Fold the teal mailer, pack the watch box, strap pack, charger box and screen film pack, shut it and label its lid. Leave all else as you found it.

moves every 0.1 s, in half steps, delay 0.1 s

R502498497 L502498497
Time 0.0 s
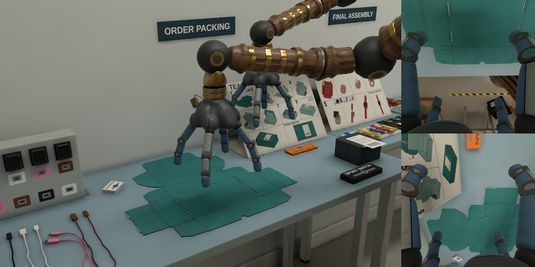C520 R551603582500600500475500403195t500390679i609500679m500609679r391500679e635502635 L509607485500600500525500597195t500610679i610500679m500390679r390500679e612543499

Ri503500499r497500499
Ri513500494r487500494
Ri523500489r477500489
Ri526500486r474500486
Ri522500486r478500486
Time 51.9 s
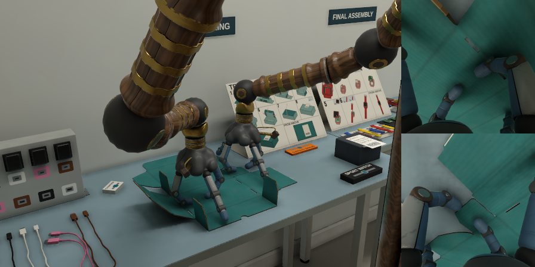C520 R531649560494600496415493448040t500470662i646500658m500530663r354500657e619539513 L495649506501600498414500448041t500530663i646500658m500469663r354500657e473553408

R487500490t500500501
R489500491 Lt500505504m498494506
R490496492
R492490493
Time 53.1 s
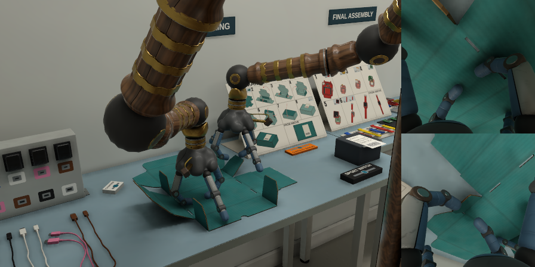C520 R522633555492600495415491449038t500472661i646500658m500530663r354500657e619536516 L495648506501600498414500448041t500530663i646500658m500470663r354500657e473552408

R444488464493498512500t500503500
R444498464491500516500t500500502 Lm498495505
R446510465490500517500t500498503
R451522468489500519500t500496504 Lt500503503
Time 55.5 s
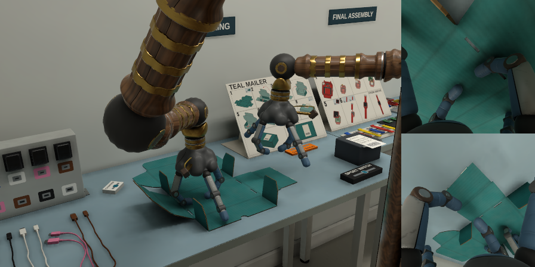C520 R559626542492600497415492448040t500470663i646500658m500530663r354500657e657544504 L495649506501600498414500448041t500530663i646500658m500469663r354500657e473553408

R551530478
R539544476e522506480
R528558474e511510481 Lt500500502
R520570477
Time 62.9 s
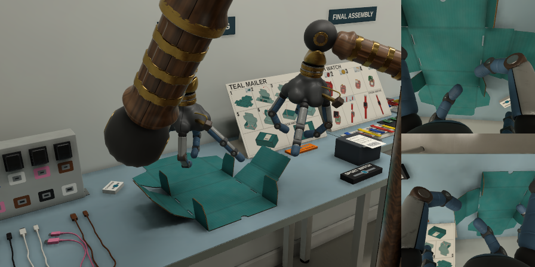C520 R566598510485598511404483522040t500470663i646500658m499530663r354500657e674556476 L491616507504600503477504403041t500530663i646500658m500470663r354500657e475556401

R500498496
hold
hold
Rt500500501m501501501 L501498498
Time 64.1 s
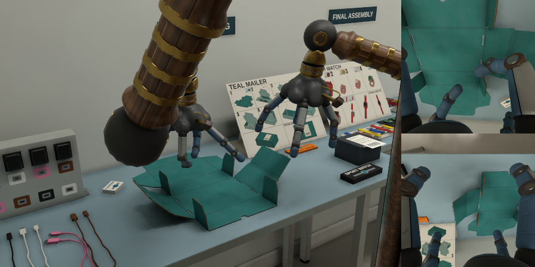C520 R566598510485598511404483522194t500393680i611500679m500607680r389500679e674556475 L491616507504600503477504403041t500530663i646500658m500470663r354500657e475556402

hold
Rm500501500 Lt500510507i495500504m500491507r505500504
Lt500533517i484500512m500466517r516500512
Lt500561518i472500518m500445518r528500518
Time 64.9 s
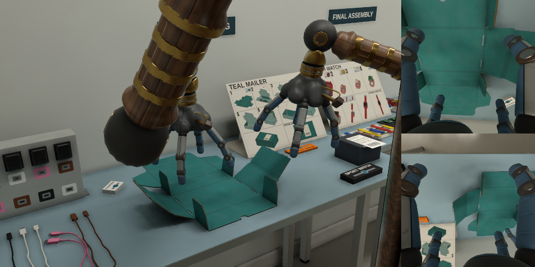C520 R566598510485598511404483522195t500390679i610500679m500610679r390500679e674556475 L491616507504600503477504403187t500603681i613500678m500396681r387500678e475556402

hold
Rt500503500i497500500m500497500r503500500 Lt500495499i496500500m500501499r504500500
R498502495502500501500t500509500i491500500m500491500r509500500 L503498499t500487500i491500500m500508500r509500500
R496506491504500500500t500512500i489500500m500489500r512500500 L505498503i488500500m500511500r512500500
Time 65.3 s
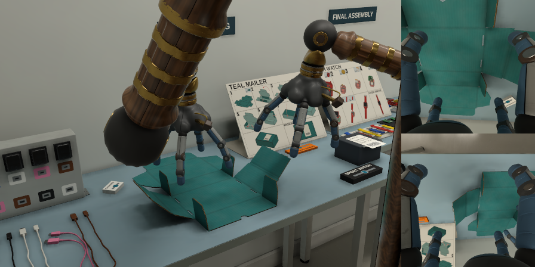C520 R566598510485598511404483522195t500392679i608500679m500608679r392500679e674556475 L491616507504600503477504403194t500606679i608500679m500392679r392500679e475556402

R495508488506500501500t500511500i490500499m500489499r511500499 L507500504499500502500t500491500i489500500m500511500r511500500
R494508490505500503500t500508500i490500499m500490499r510500499 L507500504t500495500i489500500m500510500r511500500
R494506490505500503500t500505500i490500500m500489500r511500500 L505500503499500502500t500496500i490500500m500510500r511500500
R494506490506500501500t500505500i488500500m500488500r512500500 L504500505499500502500t500496500i490500500m500510500r511500500
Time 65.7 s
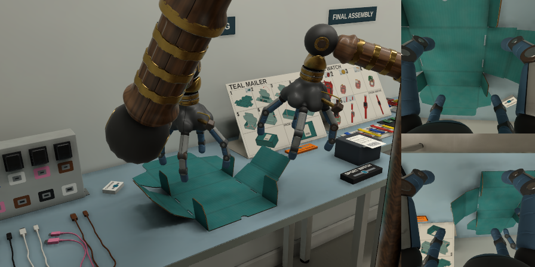C520 R565600508484597515404481521168t500405679i594500679m500593679r407500679e675556475 L493616508503600502477503403168t500594679i593500679m500406679r407500679e475556403

R495508488505500503500t500506500i488500500m500488500r512500500 L507500504499500502500t500495500i489500500m500510500r511500500
R494508490505500503500t500507500i489500500m500488500r512500500 L507500504499500502500t500493500i489500500m500510500r511500500
R494506490503500502500t500508500i488500500m500488500r512500500 L505500503t500492500i489500500m500511500r511500500
R496506491504500500500t500508500i488500500m500488500r512500500 L505500503499500502500t500492500i489500500m500511500r511500500
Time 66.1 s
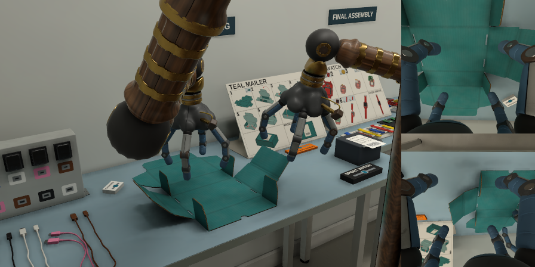C520 R564602507482597519405478521147t500413679i580500679m500579679r421500679e677555474 L494616509502600501477501403149t500587679i580500679m500418679r420500679e476555406

R496508491506500501500t500509500i488500500m500488500r512500500 L505502503t500492500i489500500m500511500r511500500
R494508490t500509500i488500500m500488500r512500500 L505502503t500492500i489500500m500511500r512500500
R494506490503502502500t500510500i488500500m500488500r512500500 L505502503501500503500t500491500i488500500m500511500r512500500
R496506491503500502500t500509500i488500500m500488500r512500500 L506502501t500491500i488500500m500512500r512500500
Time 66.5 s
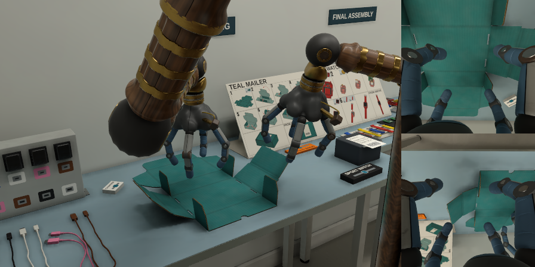C520 R563603505481596522405477520121t500424679i566500679m500565679r435500679e677555474 L495617511501600500477501403126t500577679i568500679m500431679r433500679e476554408

R495508493503500502500t500511500i488500500m500488500r512500500 L504502500t500490500i488500500m500512500r512500500
R495508493503500502500t500512500i488500500m500488500r512500500 L503502502t500489500i488500500m500513500r512500500
R495508493503500502500t500512500i488500500m500488500r512500500e498504492 L503502502499500502500t500488500i494500500m500506500r506500500
R495508493503500502500t500512500i488500500m500488500r512500500 L503502502t500488500i495500500m500506500r505500500
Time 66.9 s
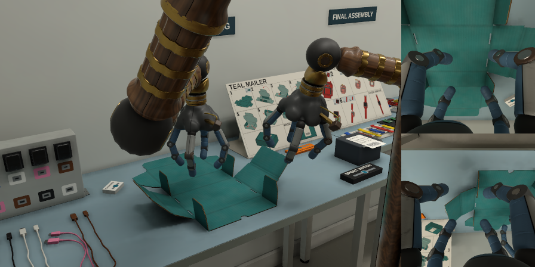C520 R562605504480595525405475520094t500438679i552500679m500551679r449500679e677555473 L496618512500600500477500403099t500564679i554500679m500446679r447500679e476554409

R495508493t500512500i488500500m500488500r512500500 L503502502t500488500
R495508493503500499500t500513500i487500500m500488500r512500500 L503502499t500492498i485500496m500515496r514500496
R495508493t500513500i487500500m500488500r512500500 L503504499499500502500t500498500i499500500m500502500r501500500
R495508493502500501500t500513500i488500500m500489500r511500500 L503504499t500499500i501500500m500499500
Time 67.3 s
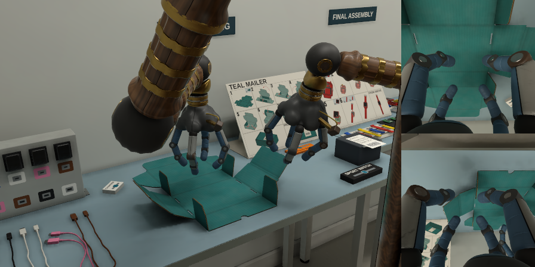C520 R560607503480594527405474519064t500453679i538500679m500537679r463500679e677556472 L497619512499600500477499403076t500551678i545500678m500455678r455500678e477554410

R494508494t500513500i494500500m500494500r506500500 L502504501
R496508495t500513500i496500500m500496500r504500500 L502504501
R496508495t500508497i487500495m500487495r513500495 L503504499t500499500
R496508495t500502500i498500500m500499500r501500500 L501504498
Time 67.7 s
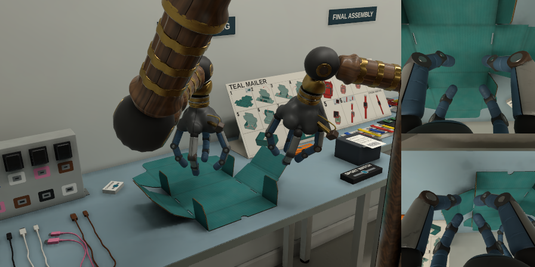C520 R559609502479594527405474519040t500469679i529500679m500529679r471500679e677556472 L497620513498600499477499403080t500550679i549500679m500451679r451500679e477554411

R496508495t500502500i501500500m500501500 L501504498
R496508495r495500502 L501504498
R496508495t500502500 L501506498
R494508494 L501506498
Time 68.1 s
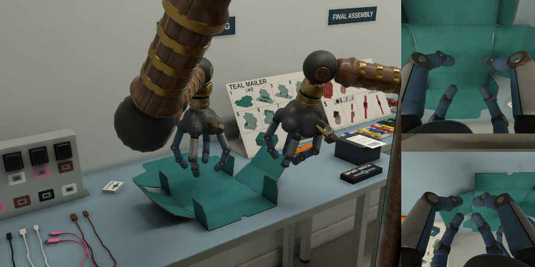C520 R558612502479594527405474519035t500472679i527500679m500527679r473500679e676556472 L497621513498600499477499403080t500550679i549500679m500451679r451500679e477554411

R493508496 L501508498e495494504
R495508497 L499510497
R496510495 L497514496
R496510495 L500518496
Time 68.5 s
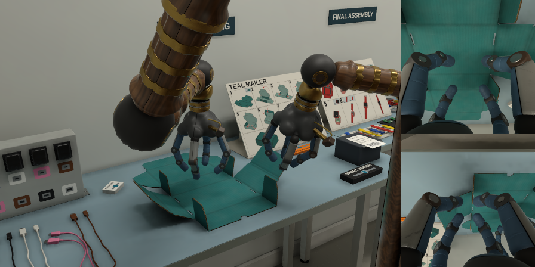C520 R557614502479594527405474519036t500472679i528500679m500528679r473500679e675557472 L497624513498600499477499403080t500550679i549500679m500451679r451500679e477553411

R496508495 L502520497
R496508495 L501520498
R495510497 L499522497
R495510497 L499524497
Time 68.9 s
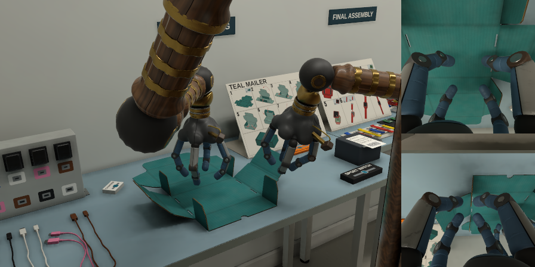C520 R556616501479594527405474519036t500472679i528500679m500528679r473500679e674557472 L497629513498600499477499403080t500550679i549500679m500451679r451500679e479554411

R495510497e492508493 L501526498
R495508497 L502526497
R495508497 L502524497
R495508497 L499524497
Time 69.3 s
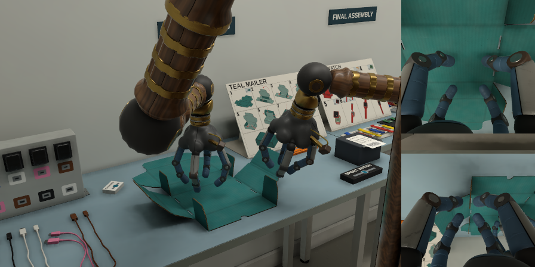C520 R555618501479594527405474519036t500472679i528500679m500528679r473500679e673558471 L498634513499600499477499403080t500550679i549500679m500451679r451500679e480555411

R495510497 L499524497
R495510497 L498522499
R497510498 L499520497
R497510498 L499518497
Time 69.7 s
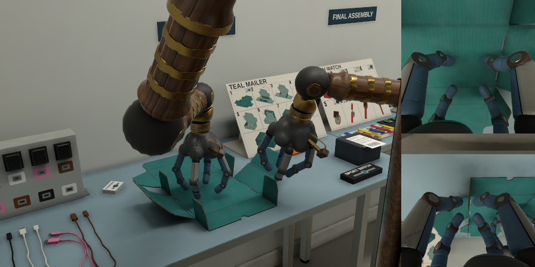C520 R554621501479594527405474519036t500472679i528500679m500528679r473500679e672559471 L497640513498600499477499403080t500550679i549500679m500451679r451500679e481556411

R497510498 L501518498
R497508498 L501518498
R497504498 L501518498
L499516497
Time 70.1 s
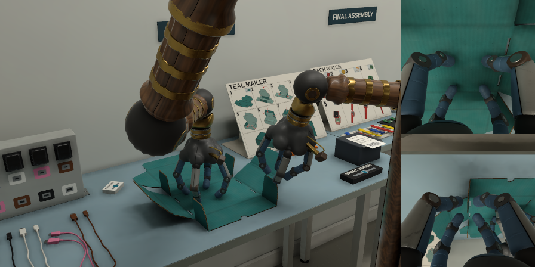C520 R553623501479594527405474519036t500472679i528500679m500528679r473500679e671559471 L498644513498600499477499403079t500550679i549500679m500451679r451500679e482556412

L497514496
R500500500 L497514496499500502500i501499501r499499500
Lm500498501
hold
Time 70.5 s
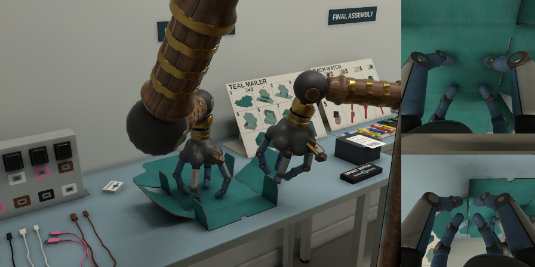C520 R553623501479594527405474519036t500472679i528500679m500528679r473500679e671559471 L498644513499600500477500403079t500550679i549501678m500451678r451500679e482556412

Li501498501m501498501
Li501498502r498499500
R496510500 Lm501497501
R491532504 Lm501497502
R487542507e484510491
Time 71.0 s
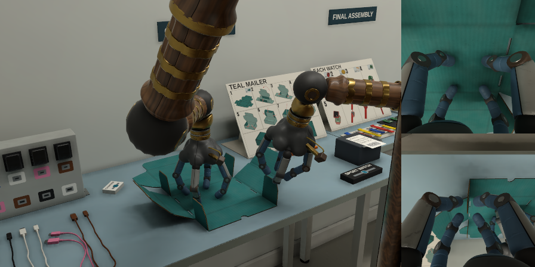C520 R553624501479594527405474519036t500472679i528500679m500528679r473500679e671560471 L498644513499600500477500403079t500550679i549501678m500451678r451500678e482556412

R489538508 Li502497502
R492530507502500501500 L500514496m501496502r499499501
R496522507
R498514503
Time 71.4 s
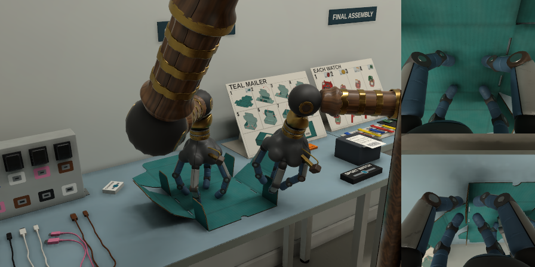C520 R550633503479594527405474519036t500472679i528500679m500528679r473500679e668561469 L498644513500600500476500403079t500550679i549501678m500452678r450500678e482556412

Lm501495502r499500501
hold
hold
Li502496502
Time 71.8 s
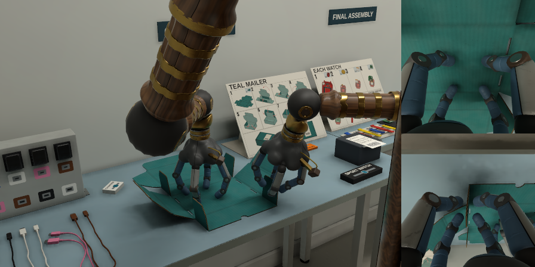C520 R550635504479594528406473519036t500472679i528500679m500528679r473500679e668561469 L498644513500600500476500403079t500550679i549501679m500451679r450500679e482556412

Rt500505500i495500500m500495500r505500500 Lm501494502
hold
Rt500505500i495500500r505500500
Rt500505500i495500500m500495500r506500500
Rt500505500i495500500m500495500r505500500
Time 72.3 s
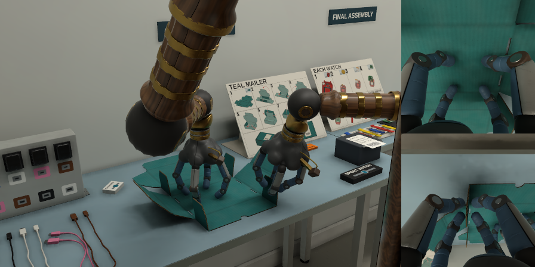C520 R550634504479594528406473519025t500478679i522500679m500523679r478500679e668561469 L498644513500600500476500403079t500550679i549500679m500451679r450499679e482556412

Rt500505500i495500500m500495500r506500500 Li503496502m501494502r499501501
Rt500505500i494500500m500495500r506500500 Lm501493502
Rt500505500i494500500m500495500r506500500
Rt500505500i494500500m500495500r507500499
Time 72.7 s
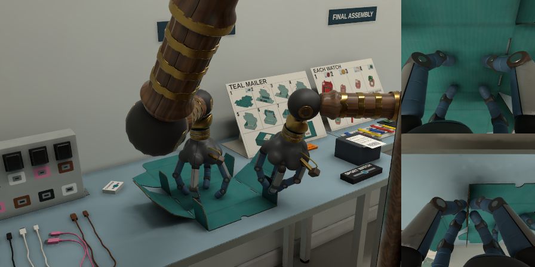C520 R550634504479594528406473519014t500484679i517500679m500518679r484500680e668561469 L498644513500600500476500403079t500550679i549500679m500451679r450499679e482556412

Rt500505500i494500500m500494500r507500499 Lr499501500
Rt500501500i499500499m500494500r501500499
Rt500503498i493500496m500495497r506500496
Rt500508494i486500491m499488491r514500491 Lm501492501
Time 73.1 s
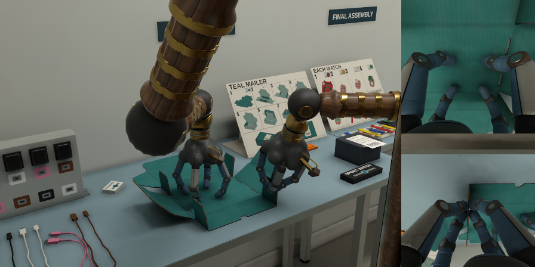C520 R550634504479594528406473519007t500487679i514500680m500513680r486500680e668561469 L498644513500600500476500403079t500550679i549500679m500451679r450499679e482556412

Rt500514491i479499487m499482487r522501487 Lr499502500
Rt500514491i479499487m499480487r522501486
Rt500513492m499481488r521501487 Li504495502m501493502
Ri480498488 Lm501494502
Lm501495502
R498494503497500498500 Lr499501501
